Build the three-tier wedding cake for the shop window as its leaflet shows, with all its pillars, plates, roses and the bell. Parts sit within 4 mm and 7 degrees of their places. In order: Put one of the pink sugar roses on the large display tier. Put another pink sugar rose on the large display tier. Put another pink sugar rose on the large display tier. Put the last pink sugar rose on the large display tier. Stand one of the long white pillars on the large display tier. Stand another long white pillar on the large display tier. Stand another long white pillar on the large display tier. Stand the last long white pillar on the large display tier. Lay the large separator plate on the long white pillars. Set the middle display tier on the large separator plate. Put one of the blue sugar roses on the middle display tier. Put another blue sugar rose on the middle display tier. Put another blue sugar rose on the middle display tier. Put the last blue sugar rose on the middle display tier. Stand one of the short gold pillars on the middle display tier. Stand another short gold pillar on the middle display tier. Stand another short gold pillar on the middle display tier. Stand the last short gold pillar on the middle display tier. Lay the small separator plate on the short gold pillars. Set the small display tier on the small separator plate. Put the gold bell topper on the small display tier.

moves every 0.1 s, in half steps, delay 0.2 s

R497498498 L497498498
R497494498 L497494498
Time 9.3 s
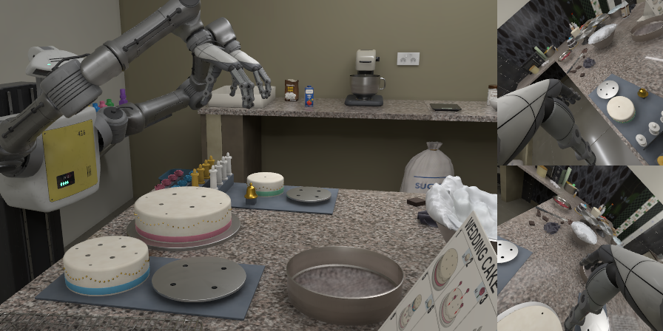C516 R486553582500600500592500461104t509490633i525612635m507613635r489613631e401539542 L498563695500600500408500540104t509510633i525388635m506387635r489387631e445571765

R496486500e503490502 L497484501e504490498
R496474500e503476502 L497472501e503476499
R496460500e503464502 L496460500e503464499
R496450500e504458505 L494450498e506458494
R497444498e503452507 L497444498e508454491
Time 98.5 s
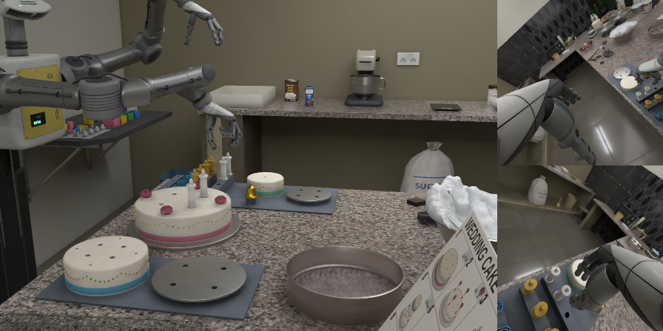C516 R477602667499600499596501529038t514524634i526578635m506578635r489543571e404551588 L455522749500600500403500523104t509510633i525388635m506387635r489387631e391529808

hold
R497498498
hold
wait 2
R495512497
R495528497
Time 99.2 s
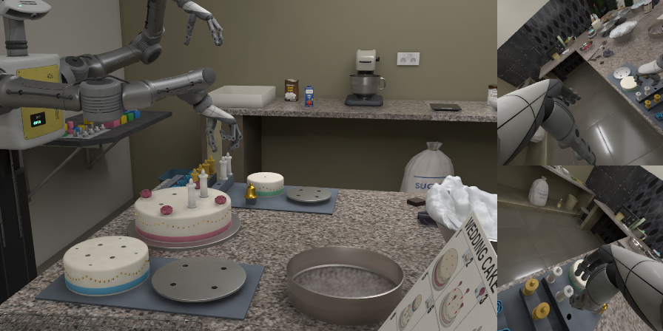C516 R477602668500600500596500529038t514524634i526578635m506578635r489543571e404551588 L455522749500600500403500523104t509510633i525388635m506387635r489387631e391529808

R497542498
R498546499
R498542499
R496536500501500498500
R496528500
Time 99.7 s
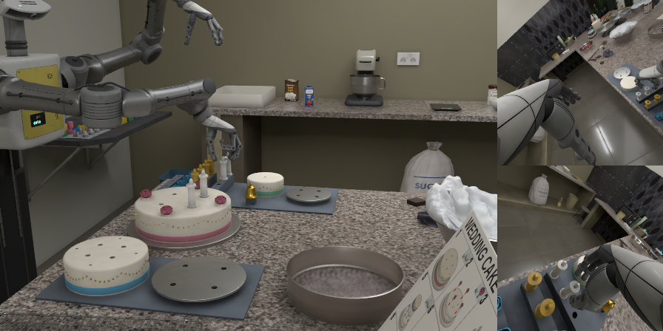C516 R477613668500600500596500529038t514524634i526578635m506578635r489543571e403557588 L455522749500600500403500523104t509510633i525388635m506387635r489387631e391529808

R497520498
hold
R497502498
hold
hold
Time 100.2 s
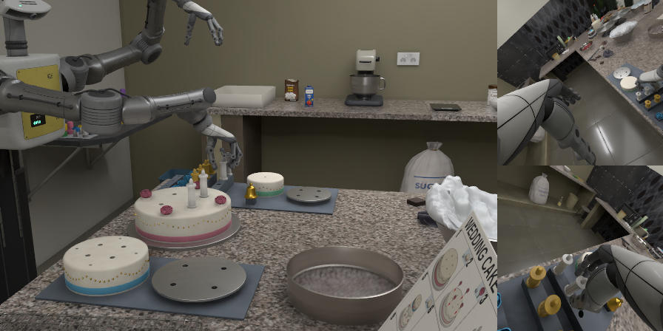C516 R477617668500600500596500529038t514524634i526578635m506578635r489543571e403559588 L455522749500600500403500523104t509510633i525388635m506387635r489387631e391529808

Rt500502500i500498500m501498500
Rt501505500i500495500m501495500
hold
Rt501504500i500495500m500495500
Rt501504500i500495500m500495500
Ri500495500m500495500
Rt501504500i500495500m500495500
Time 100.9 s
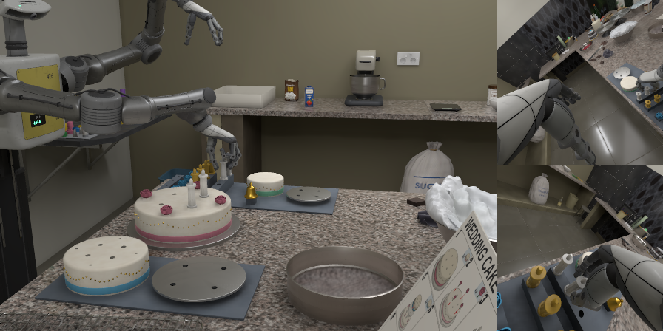C516 R477617668500600500596500529026t515529634i526571635m507571635r489543571e403559588 L455522749500600500403500523104t509510633i525388635m506387635r489387631e391529808

Rt501504500i500495500m500495500
Ri500495500m500495500
Rt501504500i500495500m500495500
Rt501504500i499494500m500495500
Rt500502499i499498499m500498499
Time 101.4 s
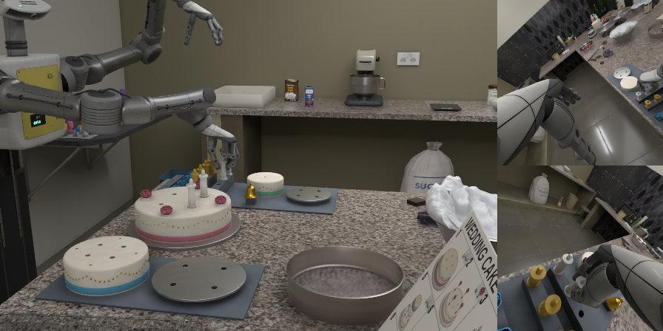C516 R477617668500600500596500529014t516534634i526564636m507564636r489543571e403559588 L455522749500600500403500523104t509510633i525388635m506387635r489387631e391529808

Rt501509497i499496498m499496497r500501498
Rt501516495i498494497m499494496r500500497
Rt502517495i498493498m499493497r500500497
Rt501516495i498492497r500500497
Rt501515495i499491497r500500497
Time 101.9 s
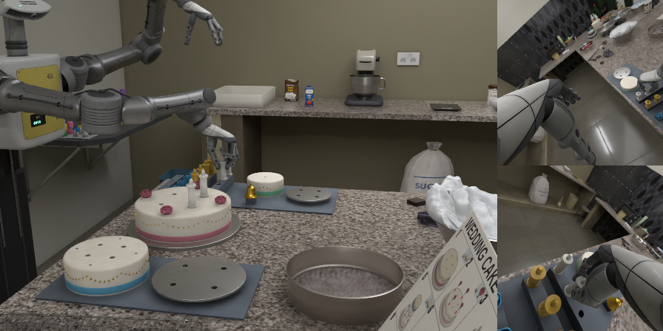C516 R477617668500600500596500529010t516536634i525563635m506562635r489543569e403559588 L455522749500600500403500523104t509510633i525388635m506387635r489387631e391529808

Rt501515495m500493497r500500497
Rt501515495r500501497
R498496499t500515495r500501497
R498486499t500515495r500501497
R498470499t500515495r500501497
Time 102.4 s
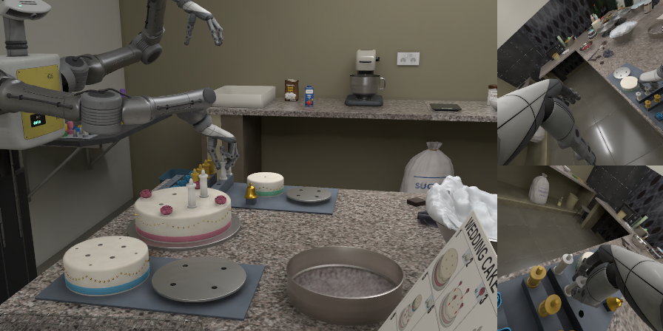C516 R477617668500600500596500529010t516536634i526563635m506562635r489544564e403559588 L455522749500600500403500523104t509510633i525388635m506387635r489387631e391529808

R497442498t500515495e503480502
R495420497t500515495r500501498
R490406489500502500500t500515495r500502499
R484406473500504500500t500515495
R472426444500508500500t500515495
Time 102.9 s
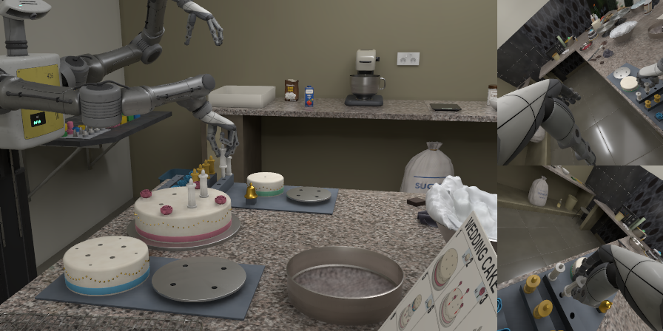C516 R477602667501600500596499528010t516536634i526563635m506562635r489546560e403552586 L455522749500600500403500523104t509510633i525388635m506387635r489387631e390529808

R458448417501514503500t500515495
R447466393501518503500t500515495
R440474381499520502500t500515495
R438480378499520502500t500515495e440492405
R438484378501520503500t499515495
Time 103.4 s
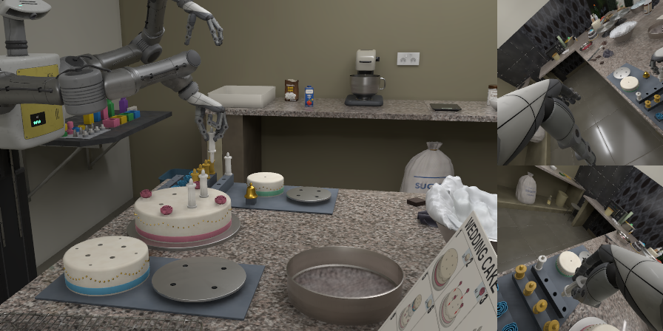C516 R467589645501600500599499516010t516536634i526563635m507562635r489547560e394543566 L455522748500600500403500523104t509510633i525388635m506387635r489387631e391529808

R439490376501522503500t499515495
R440496379498522503500t499515495
R443506388498518503500t499515495
R451516402499516502500t499515495
R463532427499512502500t499515495
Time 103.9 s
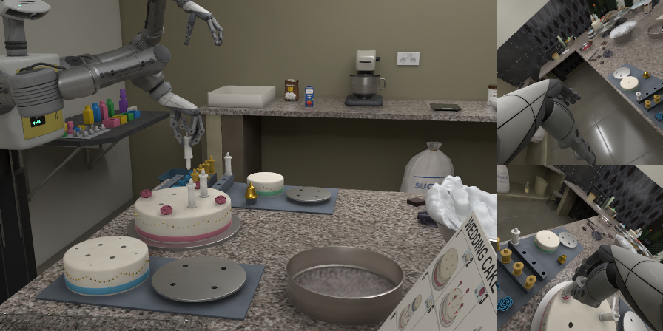C516 R452587615501600500600499498010t516536634i526563635m507562635r489547560e375541544 L455522749500600500403500523104t509510633i525388635m506387635r489387631e390529808

R475542451499508502500t499515495
R485538471501506503500t499515495
R491526485t499514495
Rt499514495i498491496
R497502498t499514495
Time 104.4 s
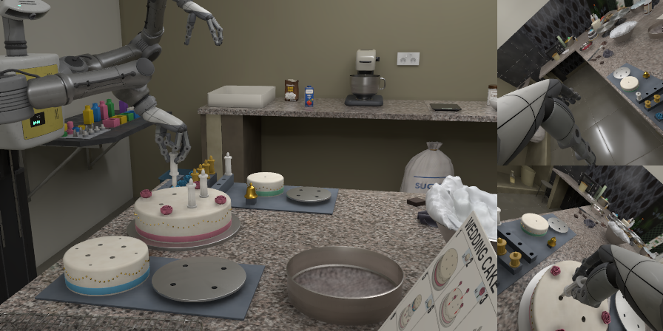C516 R447596603500600501600500491010t516536634i526563635m507562635r489547560e366544536 L455522749500600500403500523104t509510633i525388635m506387635r489387631e390530808

Rt499515496i498491497m500494498
Rt499515495
Rt499515495
Rt498515495
Rt498515495
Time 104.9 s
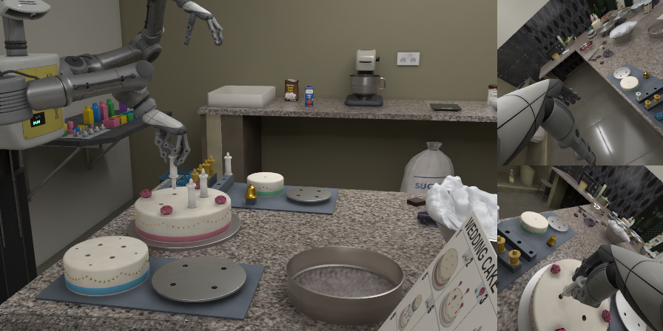C516 R447596602499600500600501491010t516536634i526563635m507562635r489547560e366544536 L455522749500600500403500523104t509510633i525388635m506387635r489387631e390529808

R497498501t498514495
Rt498514495
Rt498514495
Rt498515495
Rt498515495
R499502497t498515495
R499508494498500499500t498515495
R499514494t498515495
R498518496t498515495
R497518498t498515495
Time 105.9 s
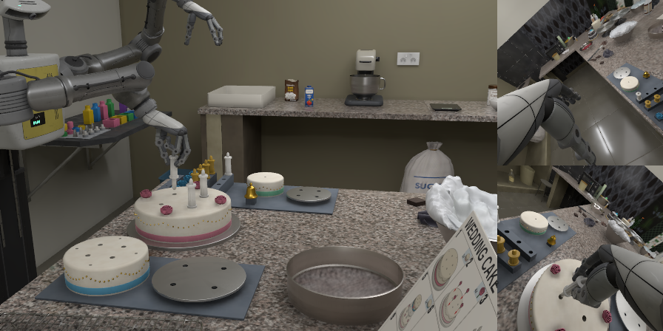C516 R447597602500600500600500491010t516536634i526563635m507562635r489547560e366545536 L455522749500600500403500523104t509510633i525388635m506387635r489387631e390529808

R497512501t498515495
R497506501t498514495m500494497
Rt498514495
Rt497514495
Rt497515495
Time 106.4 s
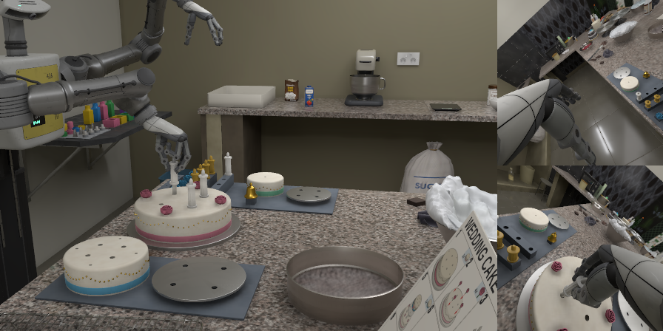C516 R447601602500600500600500491010t516536633i526562635m507562635r489547560e366546536 L455522749500600500403500523104t509510633i525388635m506387635r489387631e390529808

Rt497515496
R498504499t497515496
R498514499t497515496
R498522499t497515495
R498526499t497515495
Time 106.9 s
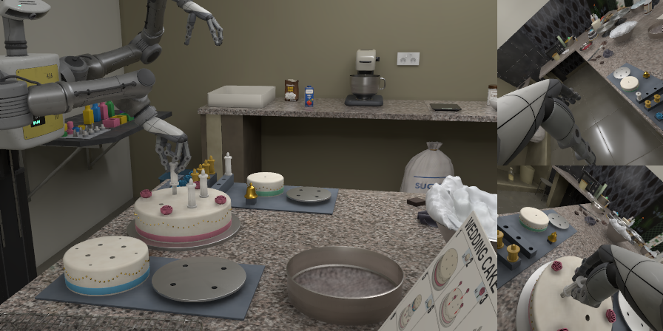C516 R447602602500600500600500491010t516536634i526562635m507562635r489547560e366547536 L455522749500600500403500523104t509510633i525388635m506387635r489387631e390529808

R497524498t497515495
R496520500t497515495
R497514501t497515495
Rt497515495
Rt497515495
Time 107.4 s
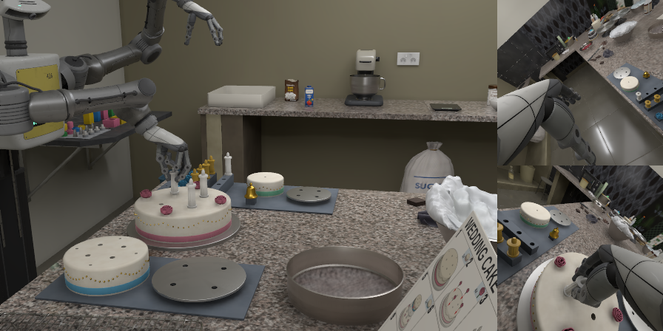C516 R447608602500600500600500491010t516536634i526562635m507562635r489547560e366550536 L455522749500600500403500523104t509510633i525388635m506387635r489387631e390529808

Rt497515495
Rt497515495
Rt498507498i499495499m500497499
Rt500499500i500499500m500499500
Ri500501500m500501500
hold
Rt500500499i500502500m500501500
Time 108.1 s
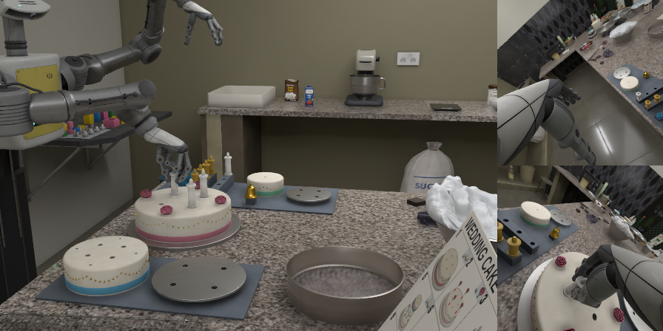C516 R447608602500600500600500491013t516534634i527563636m507562635r489547560e366550536 L455522749500600500403500523104t509510633i525388635m506387635r489387631e390529808

Rt500499500m500502500
Rt499495500i500505500m500506500
Rt499492500i499510499m500511499r500498505
Rt498490500i499512500m500512500
Rt499493500r500499506
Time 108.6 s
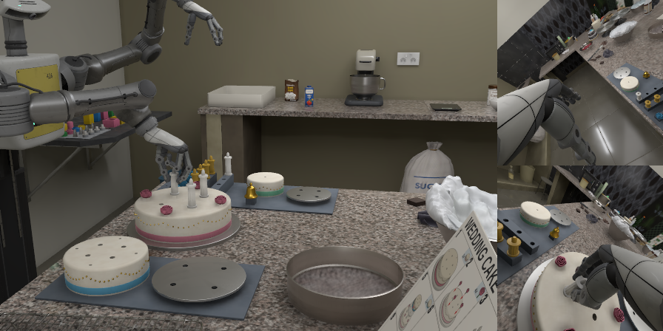C516 R447608602500600500600500491023t515530634i526569636m507569635r489547561e366550536 L455522749500600500403500523104t509510633i525388635m506387635r489387631e390529808

Rt500497500r500499506
Rr500499505
Rr500498504
Rr500499502
hold
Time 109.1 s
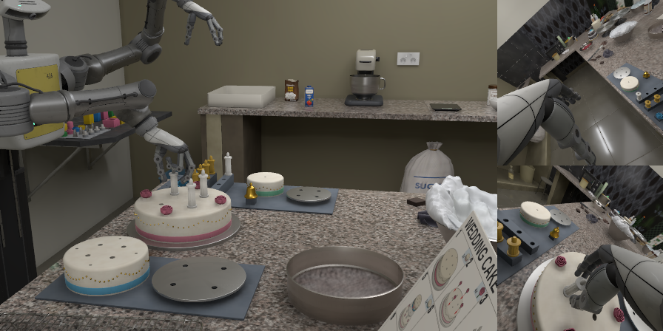C516 R447608602500600500600500491038t514523634i526577636m507577635r489544571e366550536 L455522749500600500403500523104t509510633i525388635m506387635r489387631e390529808

hold
R497488498
R497472498
R498444499
R499424502
R502416511500498500500
R510424525500496500500
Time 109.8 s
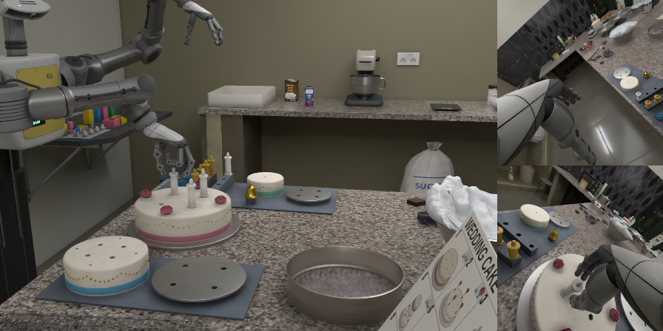C516 R447601602500600500600500491038t514523634i526577636m507577635r489543571e366545536 L455522748500600500403500523104t509510633i525388635m506387635r489387631e390529808

R522452552500492500500
R532480577500490500500
R542500602500486500500
R549508617500484500500
R552514623501482498500
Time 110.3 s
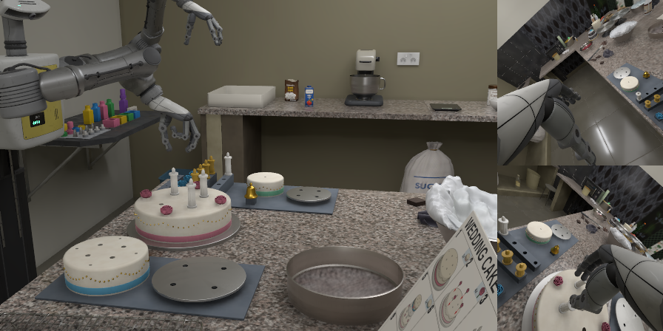C516 R452588615500600500600500497038t514523634i526577636m507577635r489543571e378541546 L455522749500600500403500523104t509510633i525388635m506387635r489387631e391530808

R550514622501482498500
R550514622501482498500
R550514622499482497500
R550516622500484496500e557520608
R551514620502484497500e549522609
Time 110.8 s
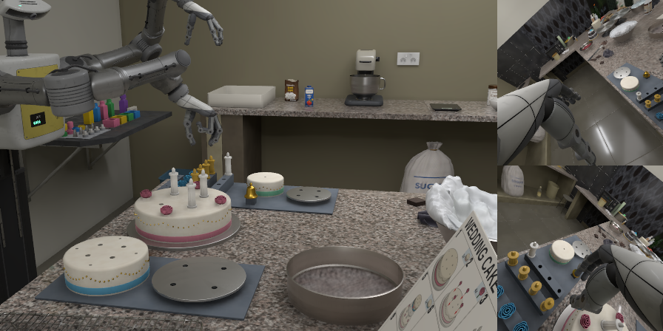C516 R466592647499600500599502513038t514523634i526577636m507577635r489543571e397544572 L455522749500600500403500523104t509510633i525388635m506387635r489387631e390529808

R546514610502484497500e539522603
R540516597502486497500
R529526570502490497500
R519532548502494497500
R510530525502496497500
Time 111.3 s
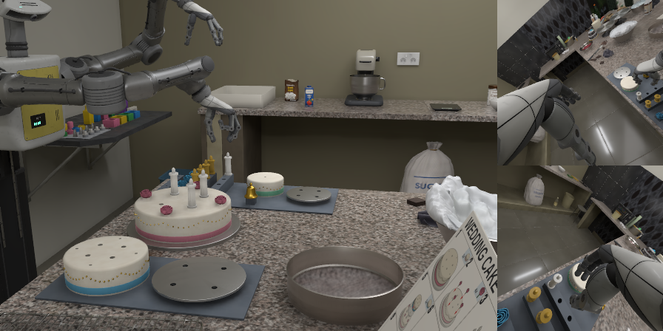C516 R478597676499600499596501527038t514523634i526577636m507577635r489543571e406548597 L455522749500600500403500523104t509510633i525388635m506387635r489387631e391530808

R504522512
R501512503
hold
hold
hold
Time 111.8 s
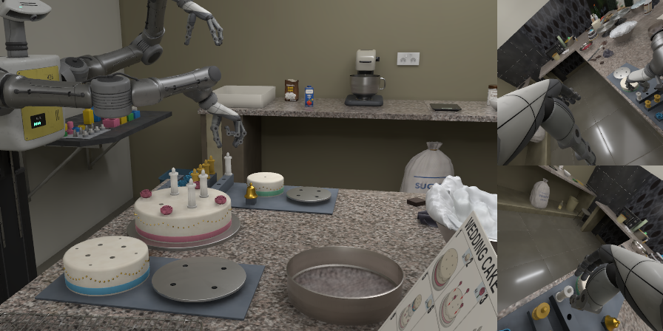C516 R480603682500600500596500529038t514523634i526577636m507577635r489543571e407551601 L455522749500600500403500523104t509510633i525388635m506387635r489387631e391530808

hold
hold
hold
R498496496
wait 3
R497512498
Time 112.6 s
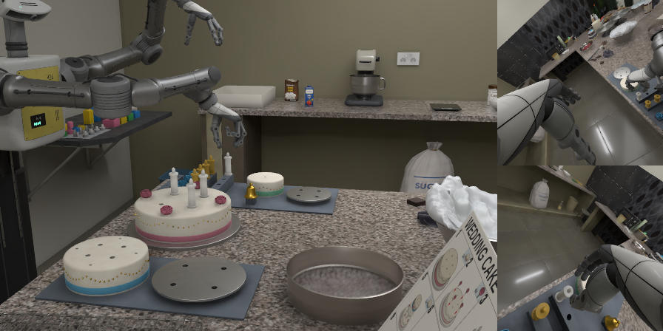C516 R481603681500600500596500529038t514523634i526577636m507577635r489543571e407551601 L455522749500600500403500523104t509510633i525388635m506387635r489387631e391530808

R497528498499498502500
R496540500
R496542500
R496540500
R497536498
R497528498
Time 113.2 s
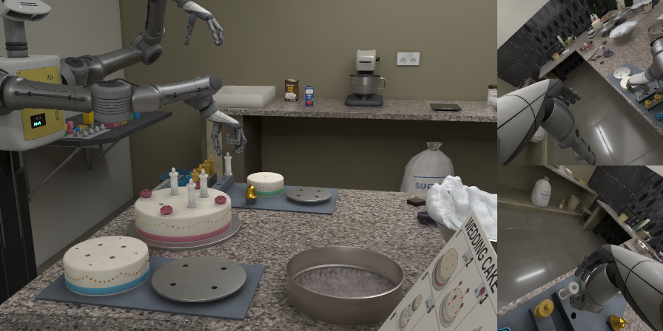C516 R480611681499600500595501530038t514523634i526577636m507577635r489543571e406556602 L455522749500600500403500523104t509510633i525388635m506387635r489387631e391530808

R497520498
R497510498
hold
hold
hold
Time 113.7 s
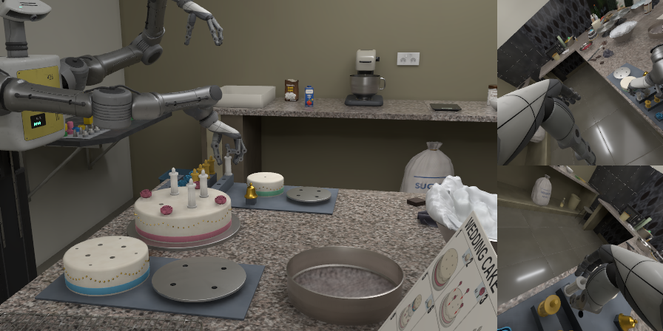C516 R480617681499600500595501530038t514523634i526577636m507577635r489543571e406559602 L455522749500600500403500523104t509510633i525388635m506387635r489387631e391530808

Rt500503501i500495500m500496500
Rt501504501i500494500m500495500
Rt501504500i500494500m500495500
Rt501506500i500493500m500495500
Rt501506500i500494500m500495500
Ri500493500m500495500
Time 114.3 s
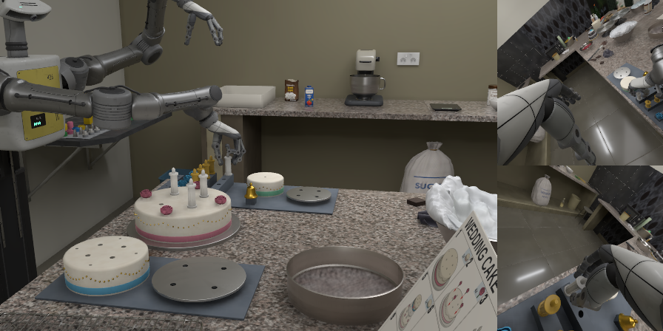C516 R480617681499600500595501530027t515528634i526570636m507572635r489543571e406559602 L455522749500600500403500523104t509510633i525388635m506387635r489387631e391530808

Rt501505500i500493500m500495500
Rt501505500i500493500m500495500
Rt501505500i500493499m500495500
Rt500500499i500498499m500495500
Rt501505498i499495498m500498499
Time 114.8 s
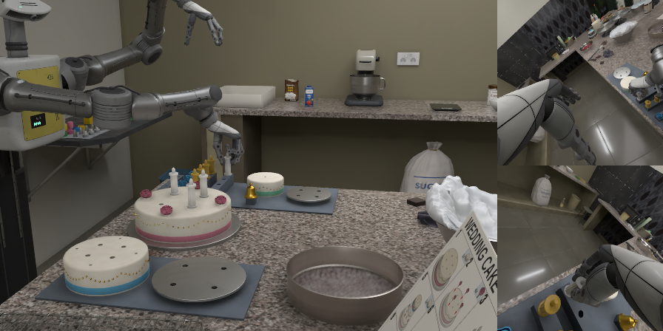C516 R480617681499600500595501530013t516534635i526562637m507564636r489543571e406559602 L455522749500600500403500523104t509510633i525388635m506387635r489387631e391530808

Rt501513497i498493498m499496498r500500498
Rt502517496i498492498r500500497
Rt502515496m499495498r500500497
Rt501513496i498491497m500495497r500500497
Rt501512496r500500497
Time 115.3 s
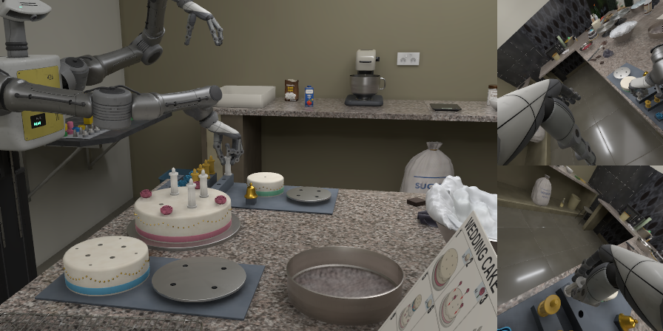C516 R480617681499600500595501530010t516536635i526562637m506563635r489543568e406559602 L455522749500600500403500523104t509510633i525388635m506387635r489387631e391530808

Rt501512496r500500497
Rt501513496m500495498r500500497
Rt501513496r500501497
R497490498t501513496r500501497
R497478498t501513496
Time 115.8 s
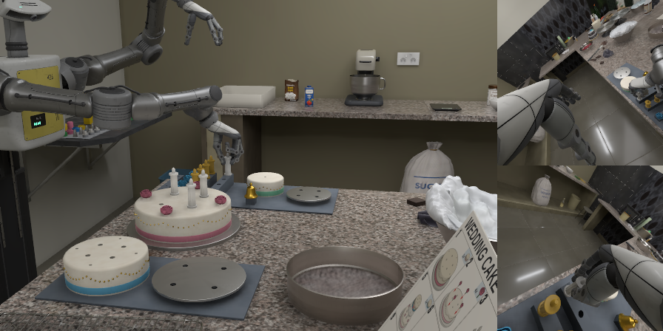C516 R480617681499600500595501530010t516536634i527561636m507563635r489544564e406559602 L455522749500600500403500523104t509510633i525388635m506387635r489387631e391530808

R498456499t501513496r500501498
R498430499t501513496
R494408491500502500500t501513496r500501499
R487400480500504500500t501513496r500502499e499454483
R478412453500508500500t501513496i497490496
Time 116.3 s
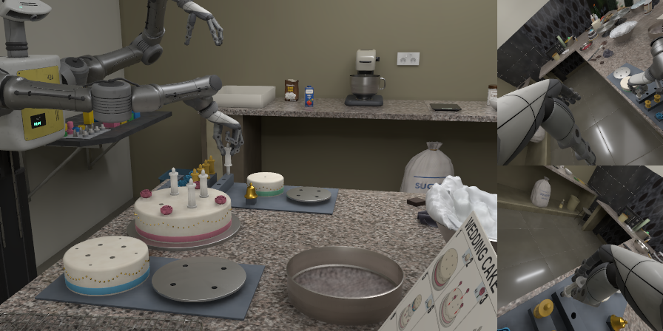C516 R480604681500600500596500529010t516536634i527561636m507563635r489545561e407551600 L455522749500600500403500523104t509510633i525388635m506387635r489387631e391530808

R466432424500512500500t501515495i497489496m500494497
R457450397500516500500t501517495
R450460381499518502500t501518494i497488496m499493497
R447462374499520502500t501518494
R447462374499520502500t501518494
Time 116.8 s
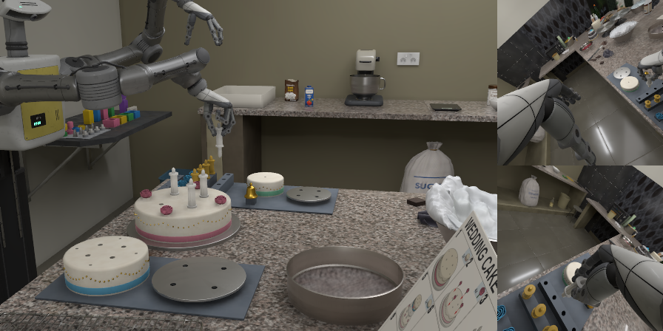C516 R472588660501600500598499518010t516536634i526561636m507563635r489547560e401542580 L455522749500600500403500523104t509510633i525388635m506387635r489387631e391530808

R446462376499520502500t501518494m500494497e445482408
R446464376498520503500t501518494e440488412
R446464373500520504500t501518494e433484415
R447464371501522503500t501518494
R446468373499522502500t501518494
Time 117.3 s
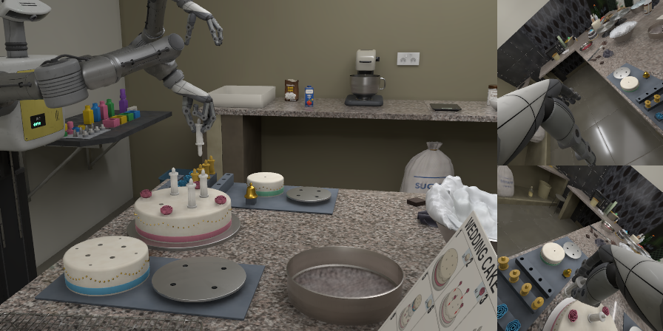C516 R460578628501600500600499500010t516536634i526561636m506562635r489547560e386536555 L455522749500600500403500523104t509510633i525388635m506387635r489387631e391530808

R446472373499520502500t500518494
R446494376499520502500t500518494
R450522381499520502500t500518494
R456552394499518502500t500518494
R465572414499514502500t500518494
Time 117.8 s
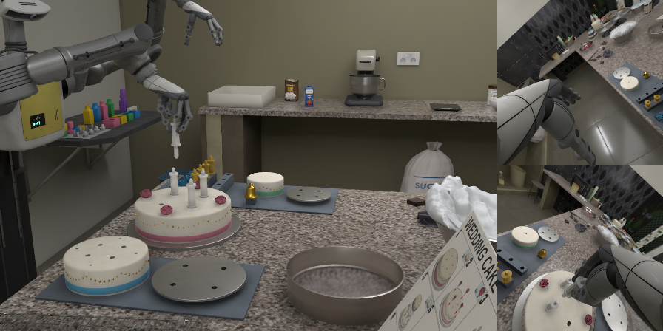C516 R447575597501600500598499482010t516536634i526561636m506562635r489547560e363533536 L455522749500600500403500523104t509510633i525388635m506387635r489387631e391530808

R473578438499510502500t500518494i497488495
R481572462t500518494
R488556478500504500500t500518494m500494498
R493538488t500518494
R494520494t500518494
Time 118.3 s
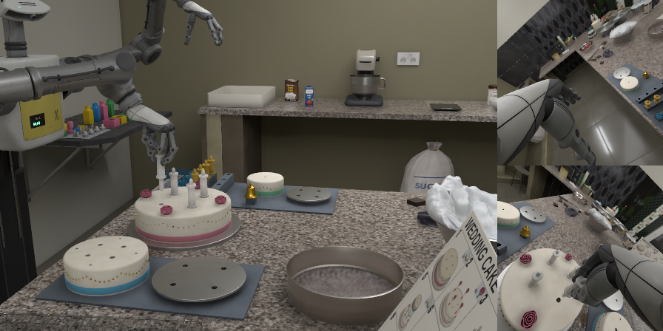C516 R441593582500600500597500474010t516536634i526561636m506562635r489547560e352540529 L455522748500600500403500523104t509510633i525388635m506387635r489387631e391530808

Rt500518494
Rt499518494
Rt499518494
Rt499517494
Rt499517494
Rt499517494
R499498502t499518494
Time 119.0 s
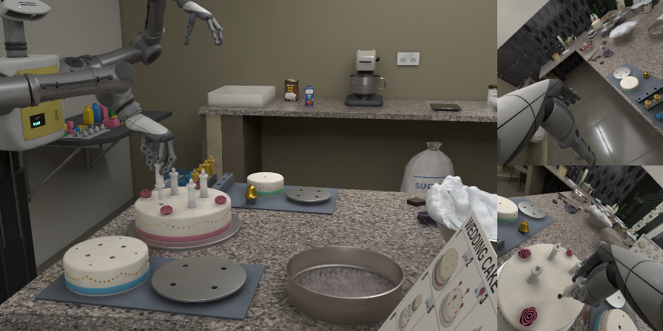C516 R441596581500600500596500474010t516536634i526561636m507562635r489547560e351541528 L455522748500600500403500523104t509510633i525388635m506387635r489387631e391530808

Rt499518494
Rt499518494
Rt499518494
Rt499517494
R497500501t499517494
R499506502t498517494
R501514503t498518494
R500518500t498518494
